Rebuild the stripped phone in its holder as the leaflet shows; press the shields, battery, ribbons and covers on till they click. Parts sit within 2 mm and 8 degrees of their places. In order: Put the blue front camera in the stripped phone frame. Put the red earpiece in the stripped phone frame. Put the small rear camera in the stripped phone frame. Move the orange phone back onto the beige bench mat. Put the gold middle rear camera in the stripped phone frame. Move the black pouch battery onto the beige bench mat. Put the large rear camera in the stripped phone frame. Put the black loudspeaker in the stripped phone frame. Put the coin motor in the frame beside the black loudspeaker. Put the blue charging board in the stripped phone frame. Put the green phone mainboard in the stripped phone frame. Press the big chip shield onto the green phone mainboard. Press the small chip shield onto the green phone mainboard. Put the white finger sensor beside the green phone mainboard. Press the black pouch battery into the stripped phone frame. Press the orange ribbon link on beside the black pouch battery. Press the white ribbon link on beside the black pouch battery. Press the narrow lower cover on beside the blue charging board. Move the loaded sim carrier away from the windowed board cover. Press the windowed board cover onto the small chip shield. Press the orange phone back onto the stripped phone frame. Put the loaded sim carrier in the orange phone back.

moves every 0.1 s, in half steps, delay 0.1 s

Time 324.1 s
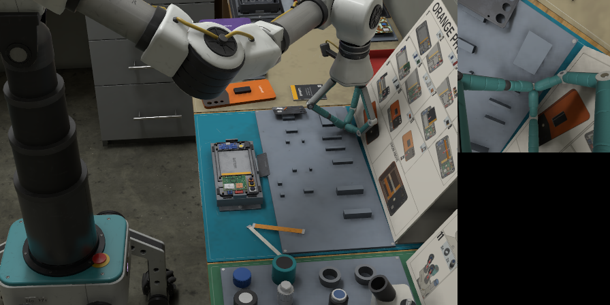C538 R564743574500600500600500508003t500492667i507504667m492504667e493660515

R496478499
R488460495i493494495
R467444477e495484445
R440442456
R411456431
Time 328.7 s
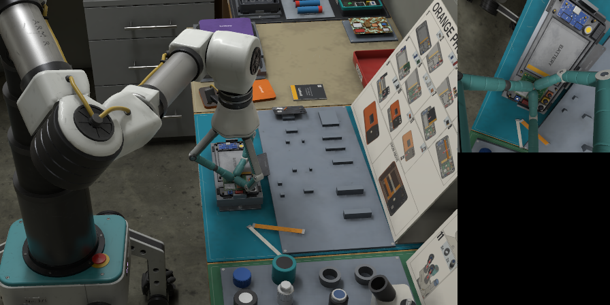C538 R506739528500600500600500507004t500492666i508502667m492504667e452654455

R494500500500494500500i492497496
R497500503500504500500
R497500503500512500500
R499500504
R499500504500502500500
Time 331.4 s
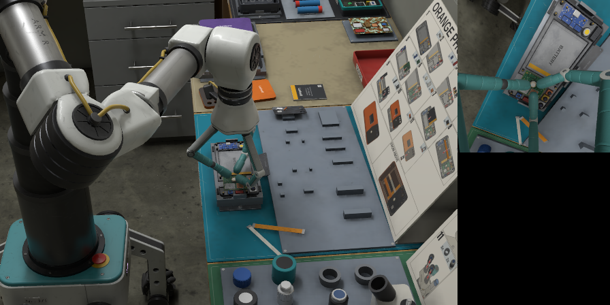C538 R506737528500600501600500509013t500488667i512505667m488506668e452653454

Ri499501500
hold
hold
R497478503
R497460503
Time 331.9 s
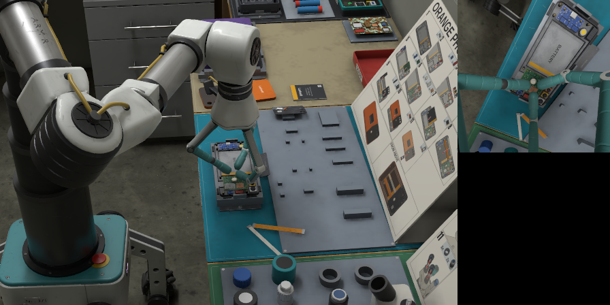C538 R505735528500600501600500509013t500488667i511506667m488506668e452652454

R499444502
R497442500
R499456502
R499474502
hold
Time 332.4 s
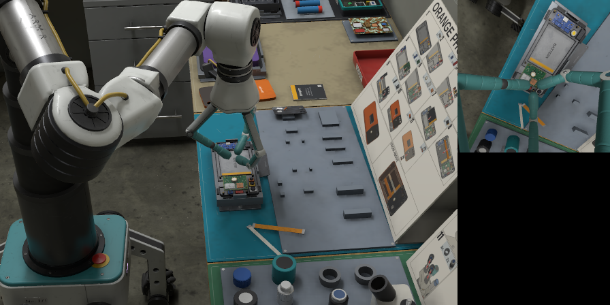C538 R506725528500600501600500509013t500488667i511506667m488506668e453649453

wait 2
Rt500499501i501500501
Rt500490511i508505510m493505510
Rt500464527i529517527m471517527
Rt500437530i555532531m446532531
Rt500437518i560534518m440535518
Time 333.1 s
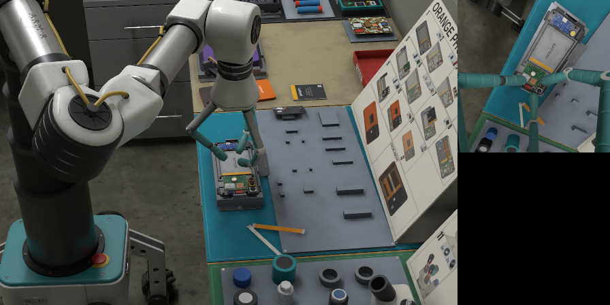C538 R505725528500600501600500509040t500472682i522513681m478513682e453649453

Rt500462505
Rt500481499i517510498m482510498
Rt500492499
hold
R497494503t500503500i497498500m502499500
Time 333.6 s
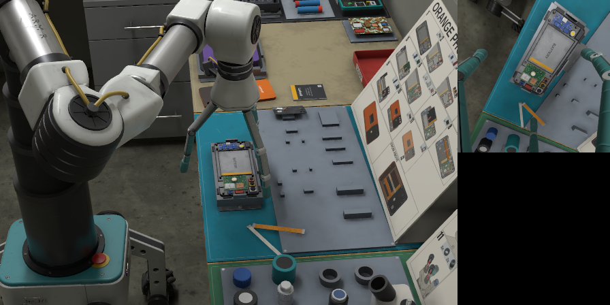C538 R505725528500600501600500509175t500405700i583548699m417548700e453649453

R502480510498496499500t500509500i492495500m507496500
R510466522498486499500t500512500i490494500m510494500
R530468555500460500500t500511500i490494500m510494500
R547480586500430500500t500511500i490494500m510494500
R559490606500406500500t500511500i490494500m510494500
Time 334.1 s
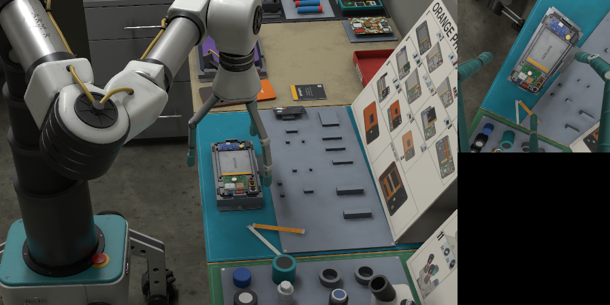C538 R507721531501600500599499516154t500417700i572541700m427542700e456649455

R562496612498392499500t500511500i490494500m510495500e596514585
R559496606498386499500t500511500i490494500m510494500
R556496601498382499500t500511500i490494500m510494500
R552496595500382500500t500511500i490494500m510494500
R549496593501382498500t500511500i489494500m510494500
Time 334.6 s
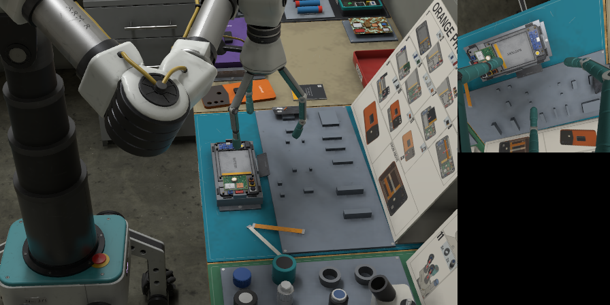C538 R519720552500600500563500578116t500435700i555532700m444533700e475653472

R548498589501382498500t500511500i489494500m510494500
R546498587501382498500t500511500i489494500m510494500
R547498586501382498500t500512500i491495500m510494500
R548496589501382498500t500505500i496498500m504498500
R549496590501382498500t500505500i497498500m504498500
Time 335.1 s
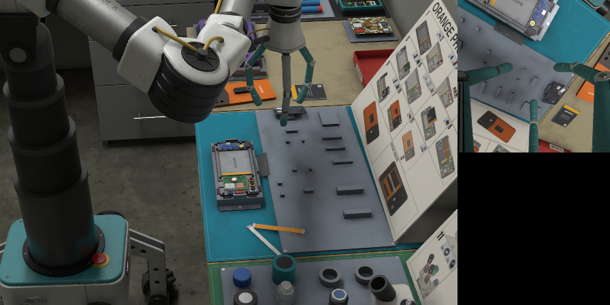C538 R530720570500600500484500599079t500454700i539522700m459523700e488650488

R551496591500382497500t500504499i495497499m505497499
R551498594500382497500t500512498i485492498m514492498e548466591
R554498600500380497500t500502500i497498500m503498500
R560502608501380498500t500497501i505503501m497502501
R564512616500386500500t500494501
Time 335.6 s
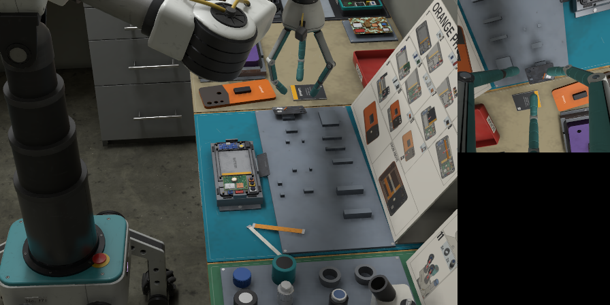C538 R540720589500600500416500555054t500465699i527516698m471517698e499644507

R562538612501406498500t500497500
R551564600500430497500
R536576568500458497500
R520572538
R507548514
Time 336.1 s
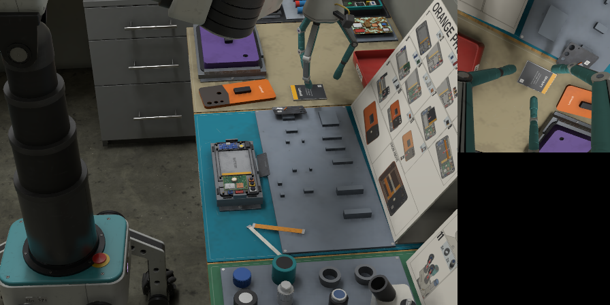C538 R552729610499600500400499496070t500459699i536521700m465521700e502643534

hold
hold
hold
hold
hold
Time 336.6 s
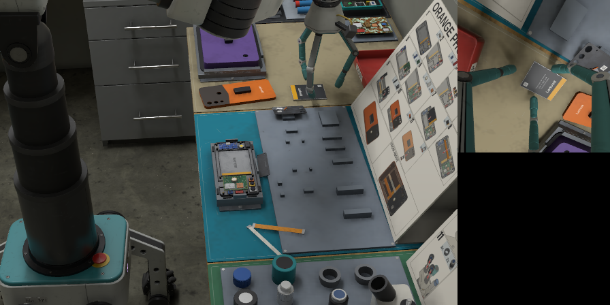C538 R553735611500600500400500493070t500459699i536521700m465521700e501646537

hold
R497500503
R498506506500498500500
R496510507500496500500
R496510505
R497510503
R497510500
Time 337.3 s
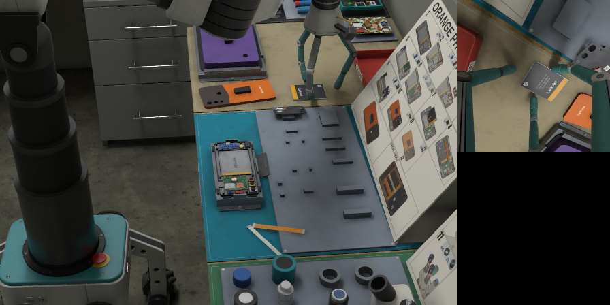C538 R553737612500600500400500491070t500459699i536521700m465521700e501647538

R499510502
R499508502
R499506502
R497498500
Rm499500500
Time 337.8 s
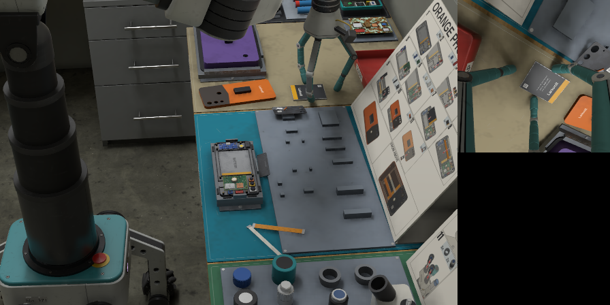C538 R553739612500600500400500491070t500459699i536521699m465521699e501647539

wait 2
Rm499500500
hold
Rt500503500i497498500m503498500
Rt500509500i492496500m508496500
Rt500512500i490494500m510494500
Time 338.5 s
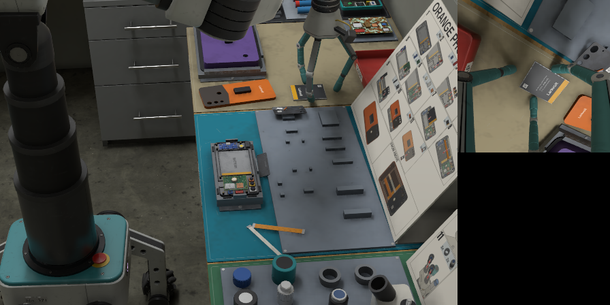C538 R553738612500600500400500491067t500460699i535520699m465520700e501648538

Rt500512500i501500500m501500500
Rt500512500m499501500
Rt500512500
Rt500500499i497499500m503499500
Rt500500499i491496499m509495499
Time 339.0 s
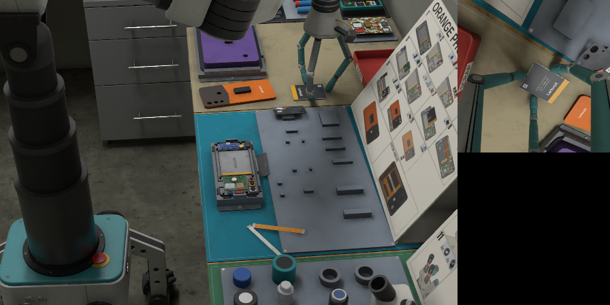C538 R553738612500600500400500491053t500480700i535519700m466519700e501647538

Rt500502498i489494498m511494498
R499500502i490495498
hold
Rt500504499i489495498m511495498
Rt500504499i488494498m512494497
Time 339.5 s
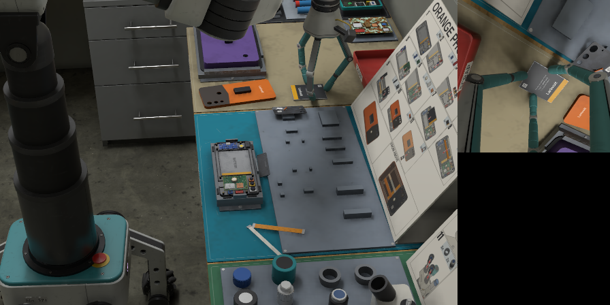C538 R553738612499600500400499491047t500481697i532517699m470516699e501647538

Rt500504499i486494497m513493497
Ri486494498
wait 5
R499498502
R499496502
R500494500
R499488502
R497472500
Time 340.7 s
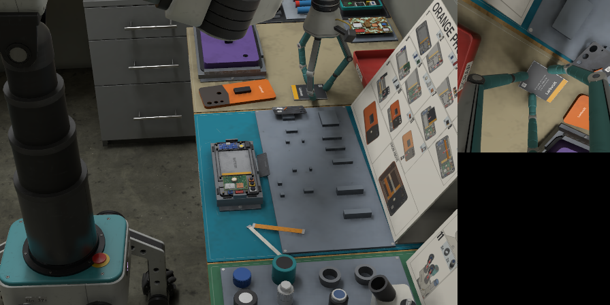C538 R553738612499600500400499491045t500483697i531516699m469514699e501647538

R493454496501504498500
R483434480501518498500
R467426461500536500500
R456436444500564500500
R451454437499586502500
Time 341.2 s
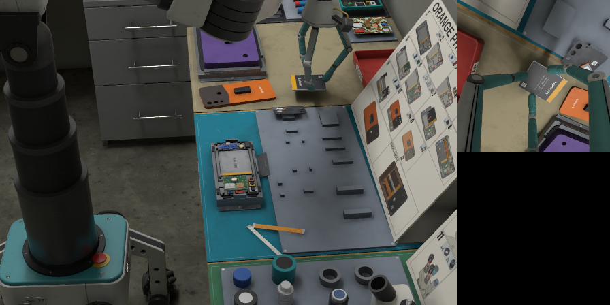C538 R551729609500600501400500499045t500482697i531515699m469514699e502645531

R451476437499602502500
R453488441499608502500e480522428
R455496445499612502500e478526434
R458496448500612500500
R459498449500612500500
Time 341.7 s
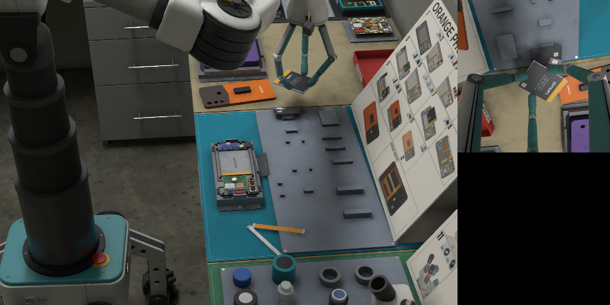C538 R542723597501600500422500562045t500482697i531515699m469514699e499648515

R462496452500612500500
R463498455499612502500
R464498456499612502500
R466498457499612502500
R466498457500612500500
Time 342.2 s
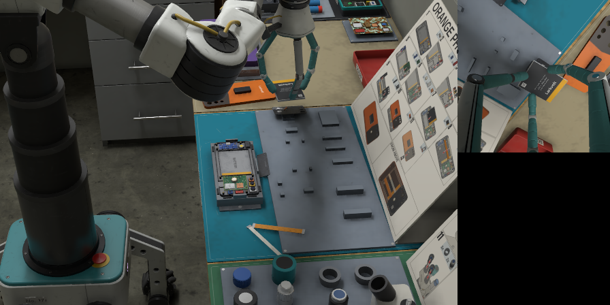C538 R534723586501600500489500599045t500482697i531515699m469514699e493655504

R466498457500612500500
R466498457500612500500e465530461
R466498457500612500500
R466498460500612500500
R466498457500612500500e463524463
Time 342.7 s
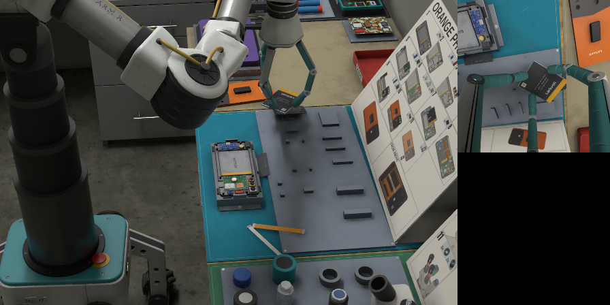C538 R528723577500600500563500578045t500482697i531515699m469514699e486662496

R464498459499612502500e470508458
R466498457499612502500e470504455
R466498457499612502500e475490449
R465498454500612500500e469496450
R463498455500612500500e462504452
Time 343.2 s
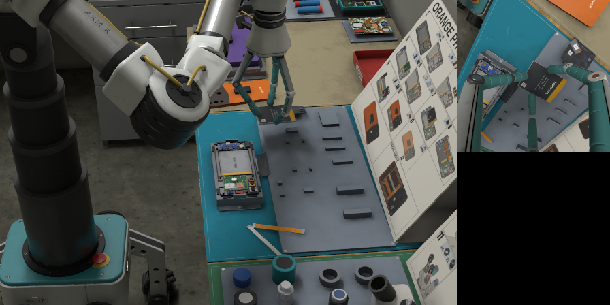C538 R521724568500600500599500510045t500482697i531515699m469514699e479665488

R461498453500612500500e460506452
R460498452500612500500e462496449
R459498449499612502500e456496446
R458498445499612502500e449502448
R455506442499612502500e438512449
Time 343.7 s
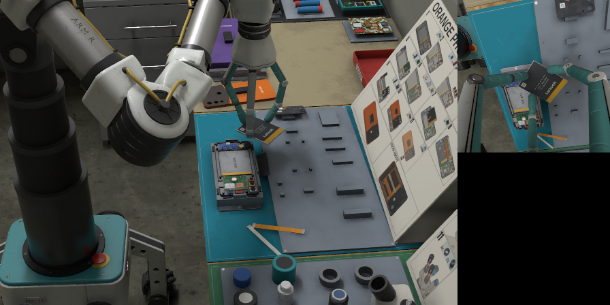C538 R514724558500600500577500437045t500482697i531515699m469514699e472664478

R455516442498608499500e432516450
R463532455498592499500e438518462
R474540469498570499500
R486532485499544502500
R494518495
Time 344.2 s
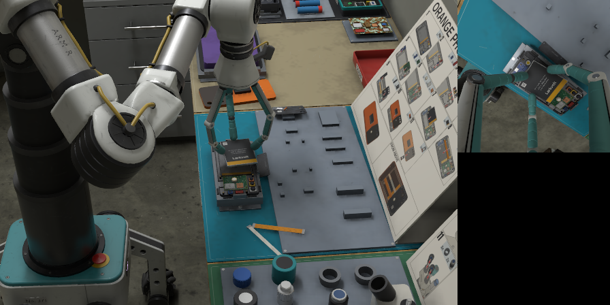C538 R506728547500600500518500402045t500482697i531515699m469514699e460668470

hold
R497500503498502499500
hold
hold
hold
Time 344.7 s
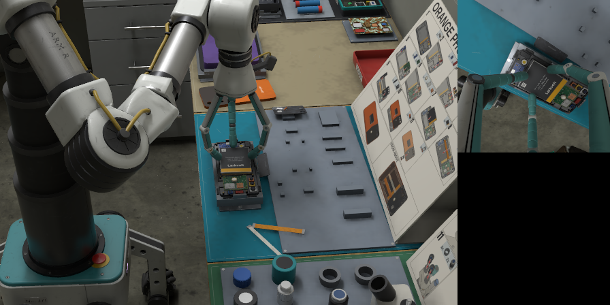C538 R505731547499600500508500400045t500482697i531515699m469514699e458669470

R497498503500498500500
R496500502500494500500
R495502503500492500500
R496502502
R497504503
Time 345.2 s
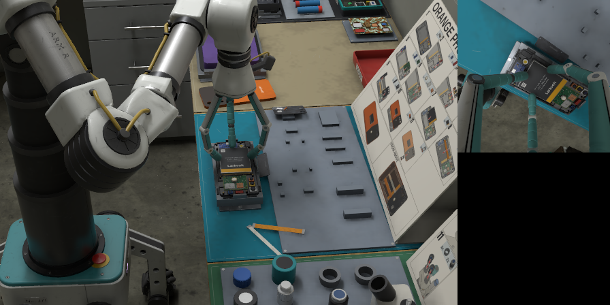C538 R505731547500600500511500401045t500482697i531515699m469514699e458669470

R499504502
R499504502
R499504502
R499506502
R499498502
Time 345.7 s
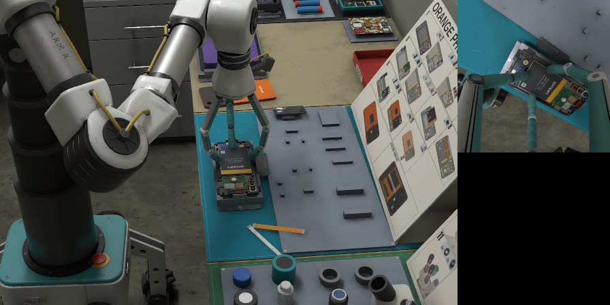C538 R505732547500600500512500401045t500482697i531515699m469514699e458669470

hold
hold
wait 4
R496496502
R496494502
R499492502
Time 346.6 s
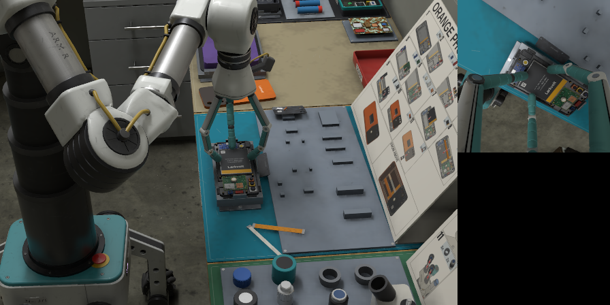C538 R505732547500600500512500401045t500482697i531515699m469514699e458669470

R499490502
R499490502
hold
hold
hold
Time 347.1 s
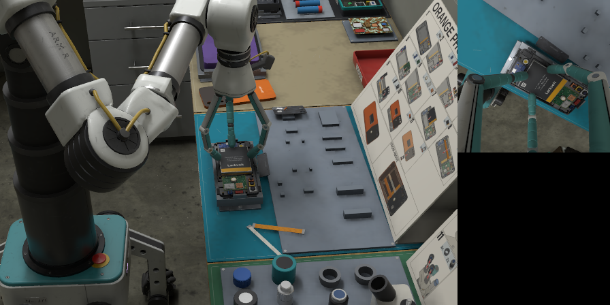C538 R505730547499600500512500401045t500482697i531515699m469514699e458669470

hold
R499500502
R497500503501498498500
R496504502
R496504502
R497504500500500500500
R499504502
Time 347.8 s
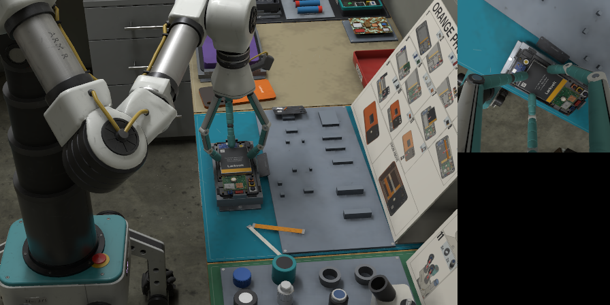C538 R505731547500600500513500401045t500482697i531515699m469514699e458669469

R499504502
R499504502
R497506503
R499498502
Rm514498498
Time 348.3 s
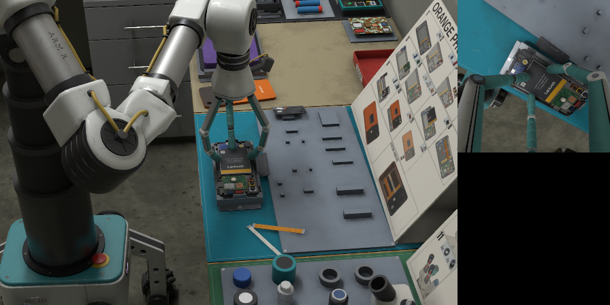C538 R505732547500600500513500401042t500486696i531514699m469512699e457669469

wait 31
R497500503
R497502503
R497504503
R497506503
R497508503
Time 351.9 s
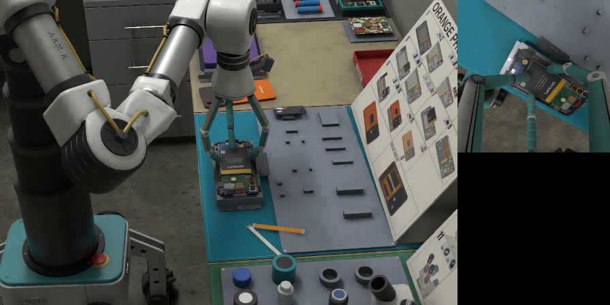C538 R505732547500600500513500401042t500486696i531514699m469512699e457669469

R497498503
hold
hold
hold
hold
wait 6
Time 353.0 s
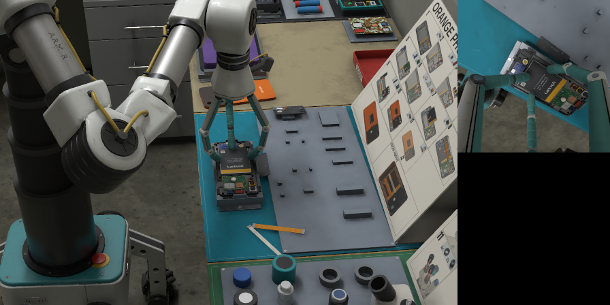C538 R505732547500600500513500401042t500486696i531514699m469512699e457669469

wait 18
R497504503
R497510503
R497514503
R497516503
R497516503
R497516503
hold
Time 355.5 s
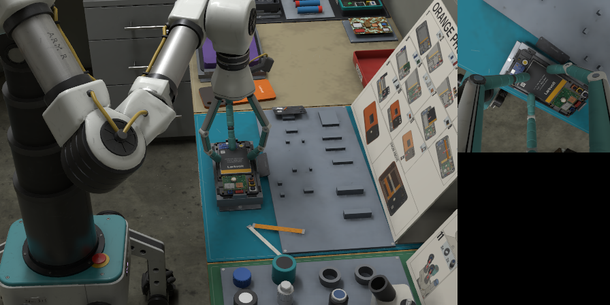C538 R505732547501600500513500401042t500486696i531514699m469512698e458670470

hold
R496518502
R496522502
R496524502
R496526502
hold
R496526502502500501500
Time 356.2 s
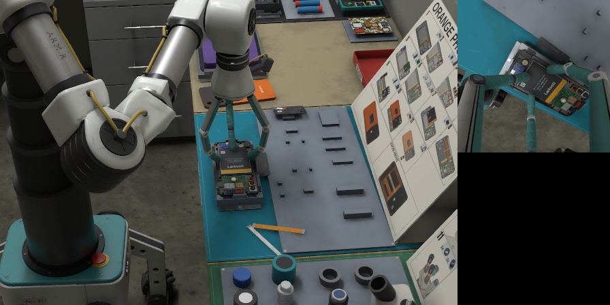C538 R505732547501600499513499401042t500486696i531514698m469512698e458670470

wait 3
R496528502
R496532502
R496534502
R496536502
hold
hold
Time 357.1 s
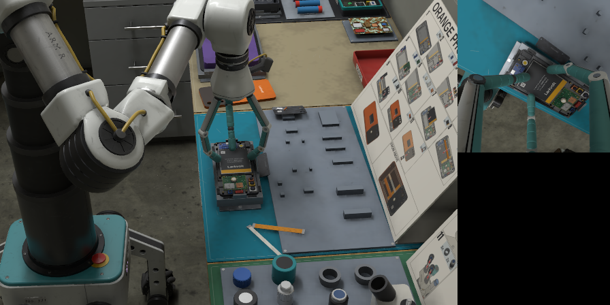C538 R505732547501600499513499401042t500486696i531515698m469512697e457670470

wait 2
R497524500t500498501i489497499m513498500
R497514500t500489503i494500500m507502501
R496510502t500479503i500504501m500506502
R496508502t500475504i503506502m497507503
R496504502t500475503i504506502m497509502
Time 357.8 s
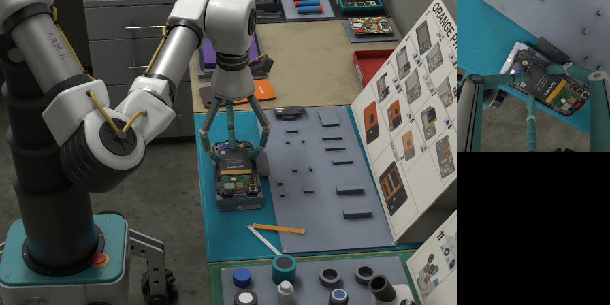C538 R505732547501600500513500401045t500482696i531514698m469512698e457670470

R497500500t500481502i504506502m496509502
R497496500i504506502m496509502
R497492503t500486502i504505502m496507502
R496492505t500487502i504504501
Ri504502500
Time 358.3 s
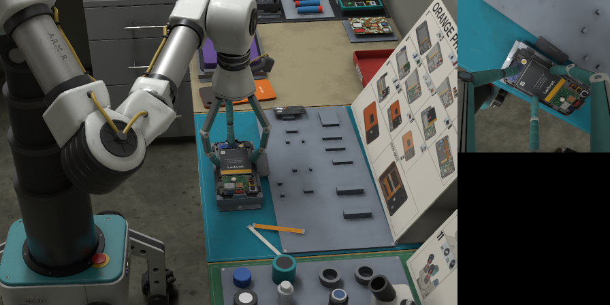C538 R505732546500600500513500401064t500463699i533521700m467522700e457670469

Rt500502500i502500499m500497499
Rt500503499i495495499m504494498
Rt500508499i488492498m510491498
Rt500511498i485490497m513492497
Rt500501500i503501500m497501500
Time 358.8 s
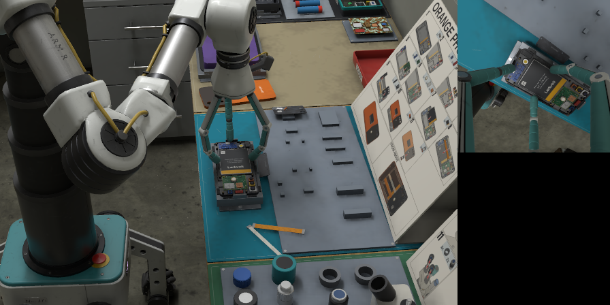C538 R505731547500600500513500401063t500458699i531518699m468518699e457670469

R499496502t500501500i501500501m499500501
R500480497500494500500t500505501i497498502m503498502
R503464487500484500500t500511501i491495501m509495501
R510462464498454499500t500511500i490494500m510494500
R517472443500424497500t500512500i495497500m510495500
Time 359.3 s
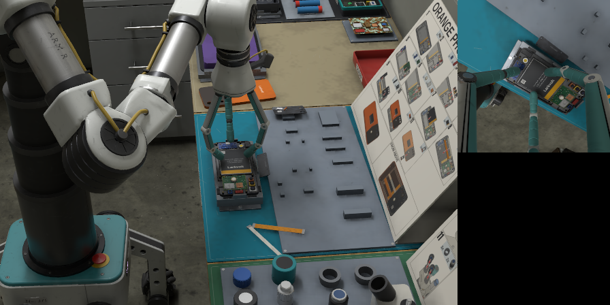C538 R505729546500600500516500401044t500468700i523513700m476514700e458668469

R519484432500402497500t500512500i495497500m505498500
R520492430500392497500t500505500i496498500m504498500
R519496435498388499500t500501499i498499499
R518498439497386497500t500506498i492495497m509494497e484440454
R517498443497386497500t500502500i499500500m500499500
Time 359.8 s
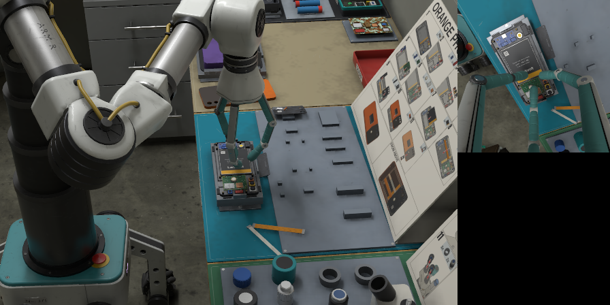C538 R509726533502600500571499430022t500481699i515509699m485509699e455657459

R516498445497386497500t500504499i494496498m506496498
R516498445497386497500t500498501i503502501m496503501
R516498445497386497500i503502501m497502501
R516498445496386499500
R516498445496386499500
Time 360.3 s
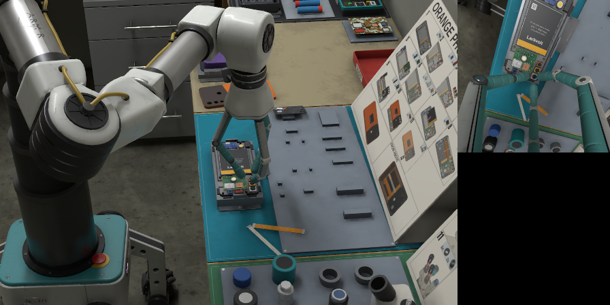C538 R513726521503600500600497502017t500484699i513507699m487507699e452647451

R517500443494386498500
R517506441494386498500
R518516442494386498500
R517530443494388498500
R513544458494404498500
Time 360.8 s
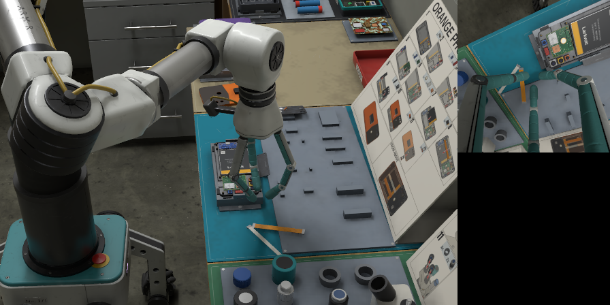C538 R517727509504600500568497573020t500484699i514508699m486508699e448641447

R507550474496426499500e493496496
R502538489497456497500
R500520497498478499500
hold
hold
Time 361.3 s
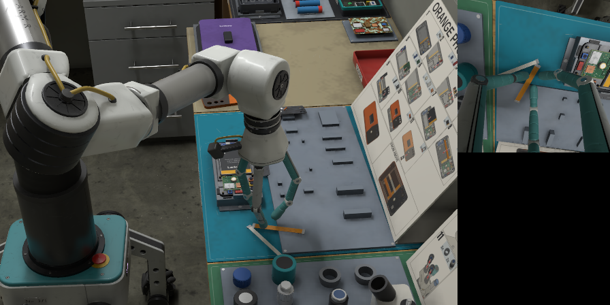C538 R519735503505600500526499597020t500484699i514508699m486508699e447640446

hold
hold
R500506503
R500514503
R500516503
R499510502
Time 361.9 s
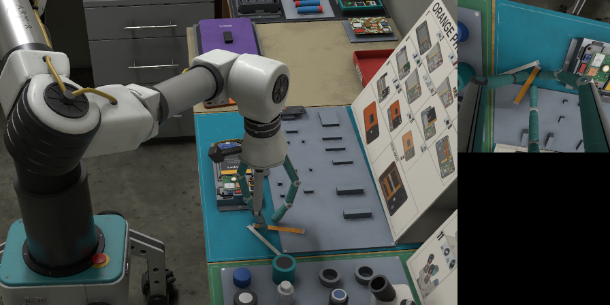C538 R519737504505600500525499597020t500484699i514508699m486508699e447641447

R499504502
R499502502
hold
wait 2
Rt500504500i496498500m504498500
hold
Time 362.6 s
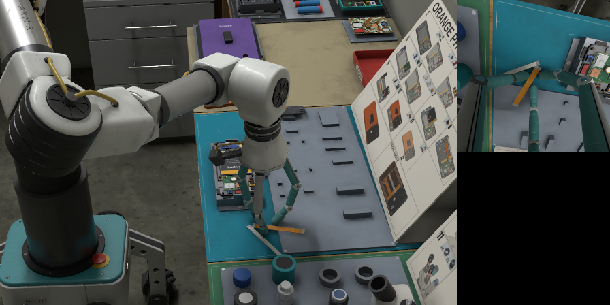C538 R519738504505600500525499597019t500484699i514508699m486508699e447641447

Rt500505500i496498500
Rt500504500i496498500m504498500
Rt500499500i497498500
Rt500499500i496497500m504497500
Ri496497500m504497500
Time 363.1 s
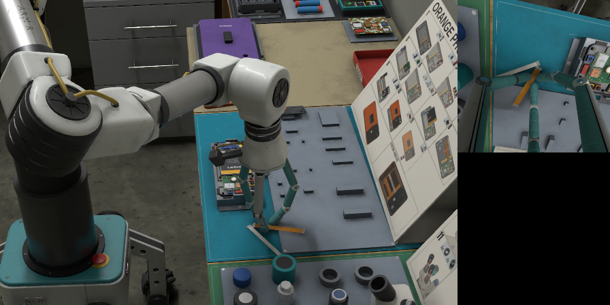C538 R519738504505600500525499597009t500488700i509506699m492506699e447641447

Ri496497500m504497500
Ri496497500m505497500
Rt500503499i497498498m503497498
Rt500507498i492495496m508495496
Rt500508498i492495496m508495496
